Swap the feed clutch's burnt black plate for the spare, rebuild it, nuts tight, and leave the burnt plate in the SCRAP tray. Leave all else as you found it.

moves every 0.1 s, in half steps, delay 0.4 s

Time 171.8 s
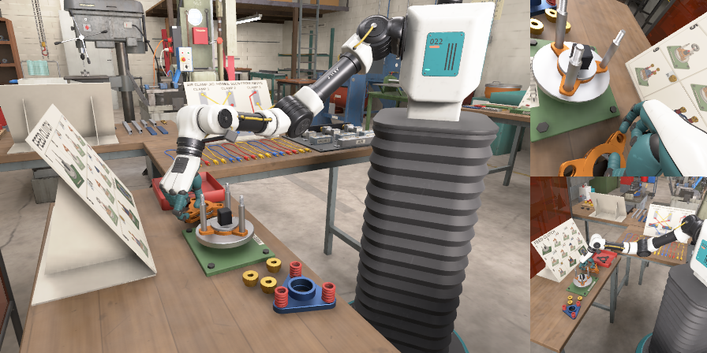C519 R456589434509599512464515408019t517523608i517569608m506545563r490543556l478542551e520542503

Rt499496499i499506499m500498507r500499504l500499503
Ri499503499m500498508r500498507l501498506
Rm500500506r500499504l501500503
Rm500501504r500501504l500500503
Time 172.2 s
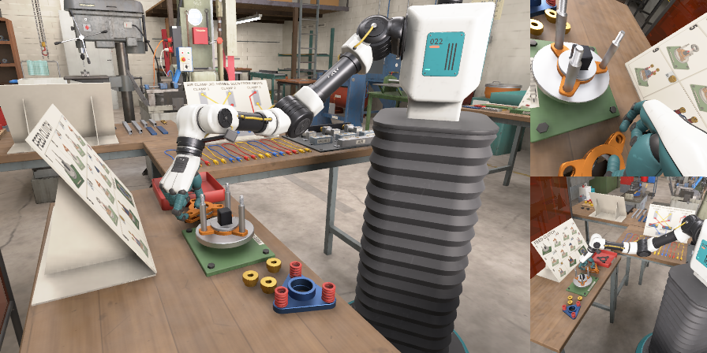C519 R456588434509599512464515408025t517519608i518573608m506545563r490543556l478542551e519542503

Rm500501503r500500502l500500502
Rr500500502
R504490501
R504462501r500499501l501500501
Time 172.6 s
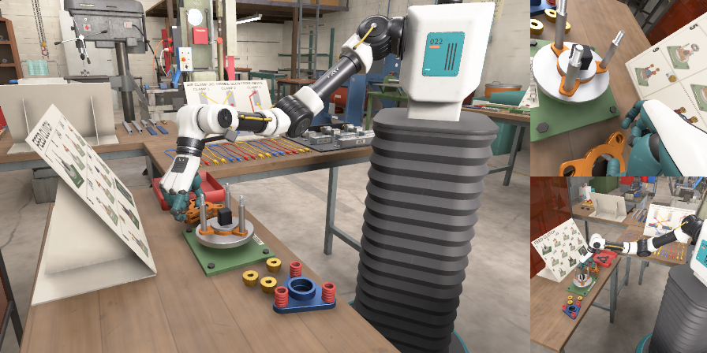C519 R456588434509599513464515408029t516516607i516577607m506543572r490541562l478540556e519541503

R502436501r500499501
R502446501
R504476501r500500501
Rr500500501l500499501
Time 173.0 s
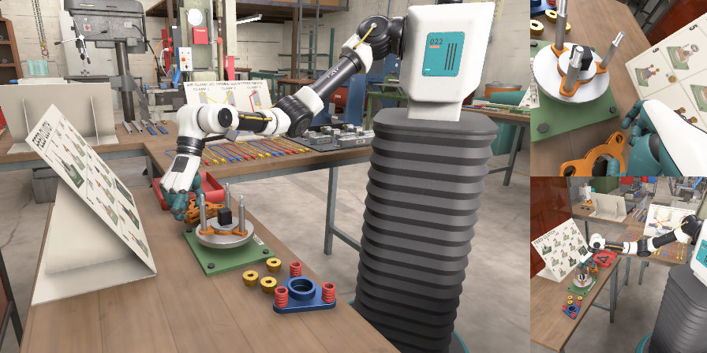C519 R456588434509599513464515408029t516516607i516577607m506543574r490541564l478540558e519541503

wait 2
Rt501499504i499503506m500500505r500500501
Rt503491512i500512514m499501520r500498512l501499504
Rt500482516i502522516m498522542r499509538l501501525
Rt497476512i504523510m498555545r497544554l497524546
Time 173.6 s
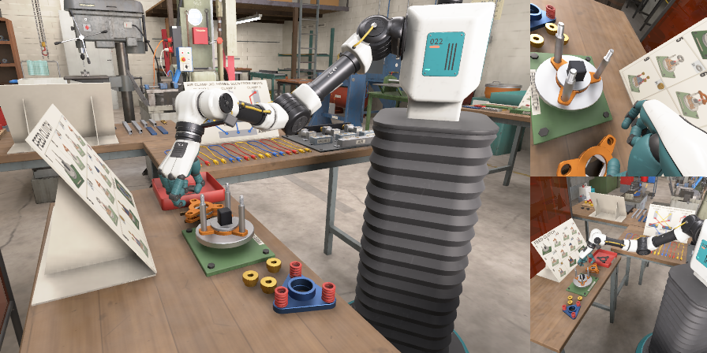C519 R456580434509599513464515408029t516516607i516577607m506544574r490540566l479539560e518540504

Rt499481505i505514503m499554530r498561543l492558540
Rt500489500m500538509r499553518l492563518
Rt500495499i502502500m500519500r500527501l497540499
Rr500514498l500517494
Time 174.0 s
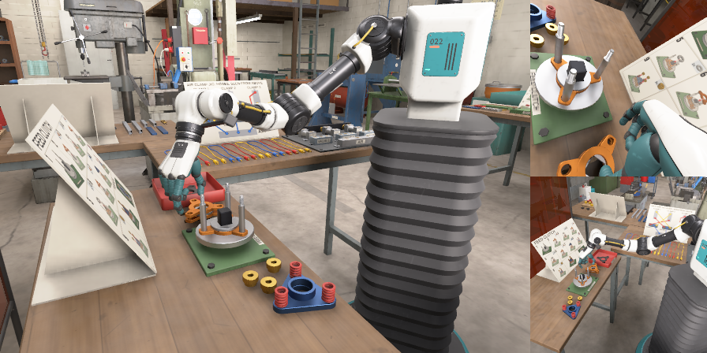C519 R456580434509599513464515408055t518504621i517596623m505552606r489541592l480536575e518540504

Rt499505501i500496501m500496500r500501499l501499501
R503494508499510502500t499510502i500488502m500489500r500491499l500496502
R506492513497524503500t500509501m500489500r500490499
R508492518494532504500t500506500i500495500m500495500r500497499
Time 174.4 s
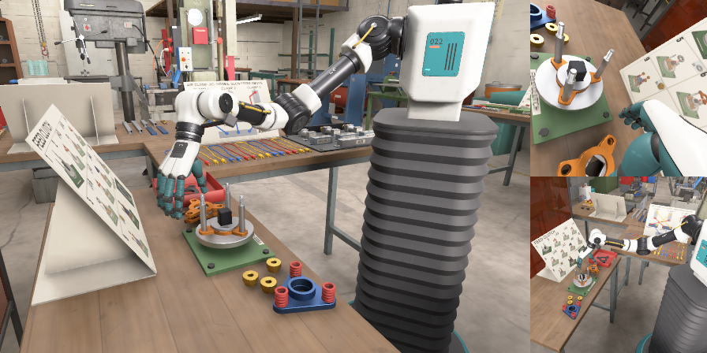C519 R456580434509599513464515408096t516488623i521606624m504603625r488601623l472600605e518540504

R510492519493534506500t500504500i500497500m500497500r500497500l500497501
R510492519495534507500t500502500i500500499m499500500l500497501
R511492517496534505500t500507501i500497500m500497500
R509492516496534505500t500502500i500499500m500499500
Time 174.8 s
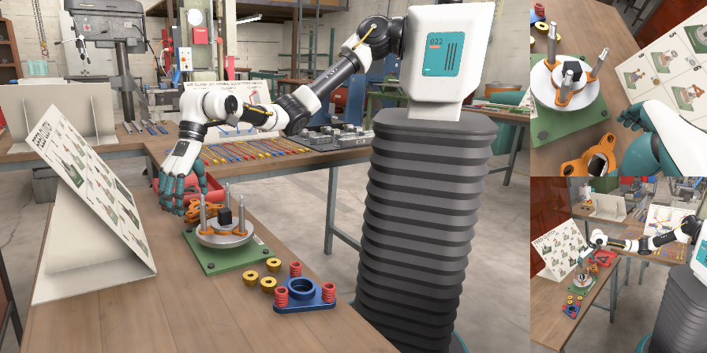C519 R457579435509599510454513412083t515497625i521595626m504594625r488595622l472597606e518541507

R509494516495532507500t500508501i500496501m500498500
R509494516495532507500t500499500i500499500m500500499
R510494519498534506500m500501500l501499501
R511492517498534506500m500501500
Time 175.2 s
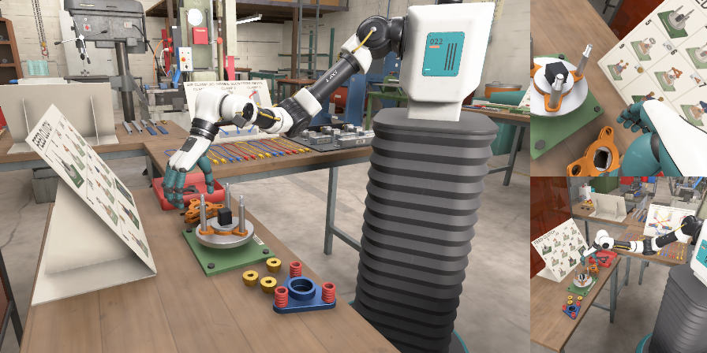C519 R458578439507600505434508425076t515502625i521593625m504592625r488593622l472594607e520544515

R509494514500532506500t500498499
R506494511500522506500l500501500
hold
R502498501500502500500
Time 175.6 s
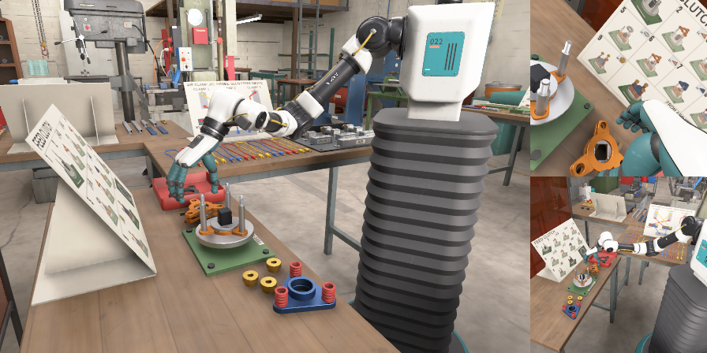C519 R459578442503600501418503443074t515503625i521591626m504592625r488593622l473593608e523547520

hold
hold
R504514501
R504536501
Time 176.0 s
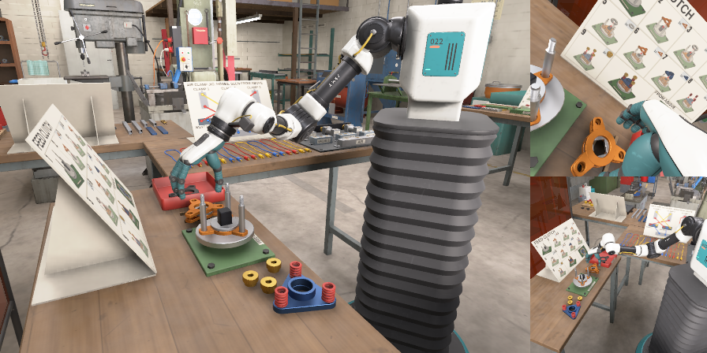C519 R460577444500600500411500454075t515502624i521591626m504592625r488593622l473593608e525550521

R502544501
R503532499
R503516499
R502504501
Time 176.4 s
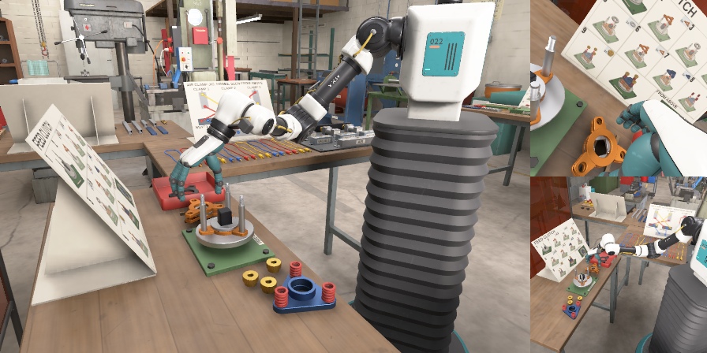C519 R460580444500600500411500454075t515502624i521592626m504592625r488593622l473593608e526550520

hold
hold
Rt500505500i500497500m500496500r500497500l500497501
Rt500513500i500489500m500488500r500488500l500488501
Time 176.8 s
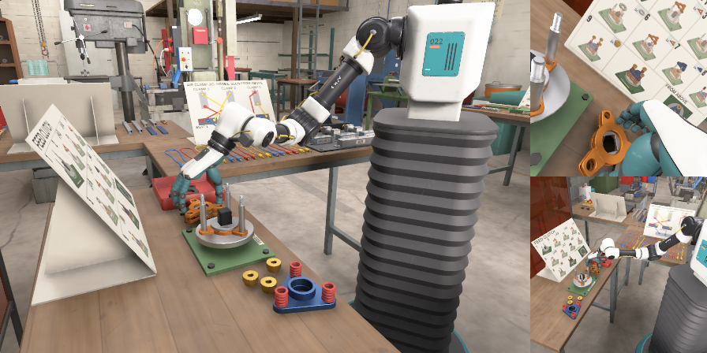C519 R460586444500600500411500454075t515502624i521592626m504592625r488593622l473593608e528552520

Rt500513500i500488500m500488500l500488501
Rt500511500i500489500m500488500r500488500l499490500
Rt500502500i500501500m500502500r500498500l499501500
Rt501511500i500497500m500502500
Rt501519497i500492499m500501499r500502500
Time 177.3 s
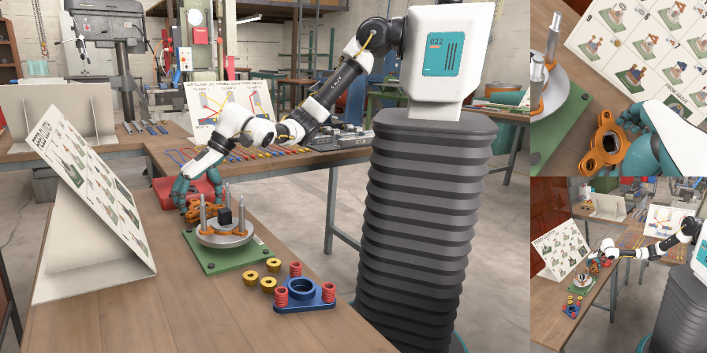C519 R460586444500600500411500454067t515506624i521588626m504588625r488589622l473589609e528552520

Rt501520497i500489499m500497499
Rt502521496i499484498m500493499r500496500l500496500
Rt502520496i499481498m500493499r500495500l500494500
Rm500493499r500495500
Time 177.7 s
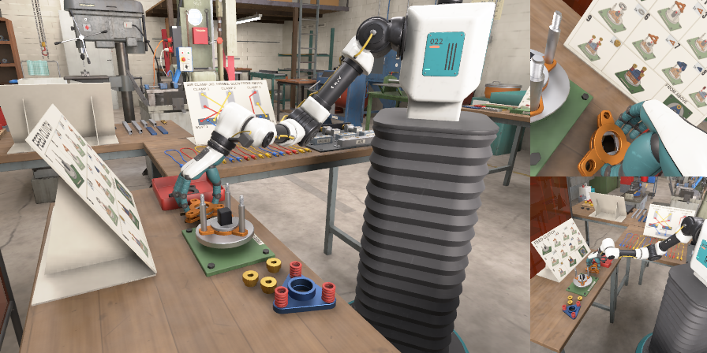C519 R460586444500600500411500454055t515513624i521584626m504582625r488580622l472582610e528552520

Rt502521496
hold
hold
R503486499
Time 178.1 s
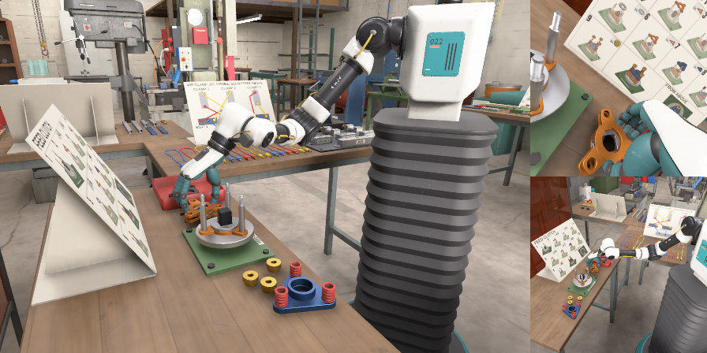C519 R460586444500600500411500454050t515517624i521584625m504579625r488578622l472580610e528552520

R503470499
R507444492500504500500
R513422482500510500500
R520408469500516500500
R527404459500522500500
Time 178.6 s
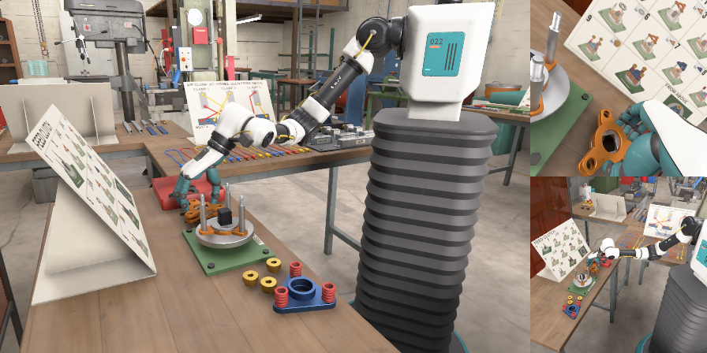C519 R460586444500600500411500454050t515516624i521584625m504579625r488575622l472577610e528552520

R531408452500526500500
R534414445500530500500
R536440439502534501500
R540464436502536501500
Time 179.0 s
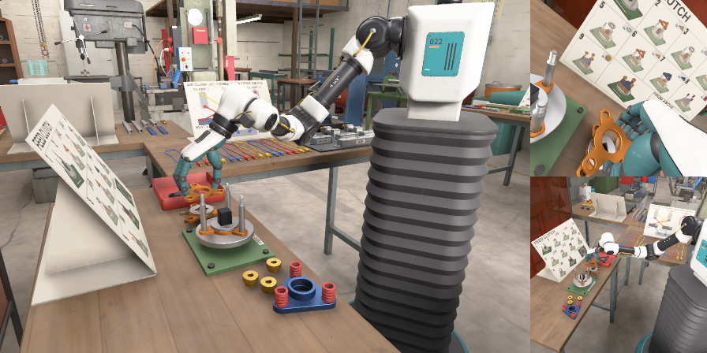C519 R462572440500600500408500460050t515516624i521584625m504579625r488575622l472577610e527551514

R542488435500536500500
R542494435500536500500
R542508435500536500500
R541516437500536500500
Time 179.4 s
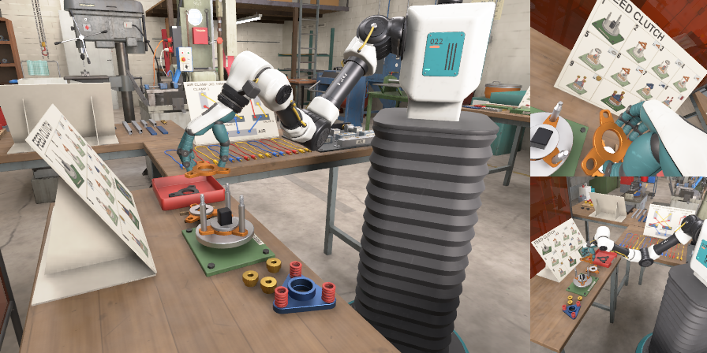C519 R468556429500600500402500481050t515516624i521584625m504579625r488575622l472577610e533549490

R530514456500526500500
hold
R504496500499502502500
hold
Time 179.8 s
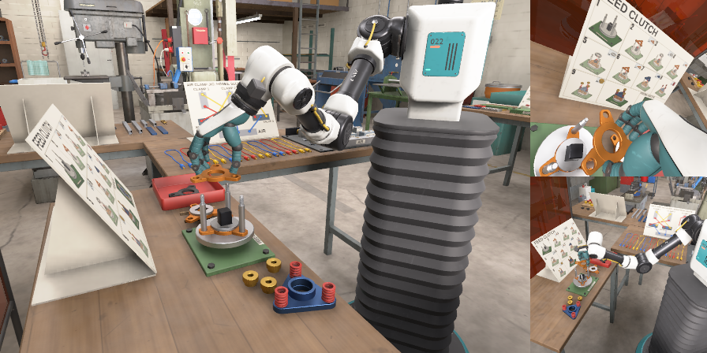C519 R476556416501600500400501506050t515516624i521584625m504579625r488575622l472577610e544544471

Rt503522496i499482498m501496500
hold
R504500501497500501500
R505504504493502502500
